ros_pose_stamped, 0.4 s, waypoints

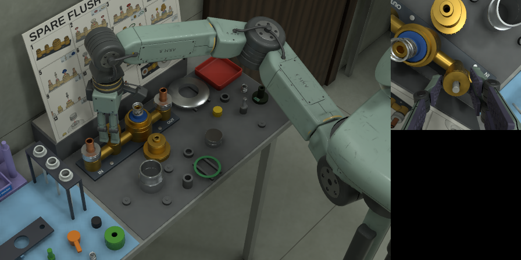R 718 237 91, 0 0 -100, -63 78 0, 42. Camera -94 815 1246, 45 -47 -76, -70 -72 4
pose: {position: {x: 0.7184, y: 0.2371, z: 0.0905}, orientation: {x: 0.333, y: -0.943, z: -0.002, w: 0.001}}
gripper: {position: 0.0424}

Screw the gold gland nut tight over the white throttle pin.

pose: {position: {x: 0.7182, y: 0.2372, z: 0.0906}, orientation: {x: 0.082, y: -0.997, z: -0.001, w: -0.002}}
gripper: {position: 0.0296}
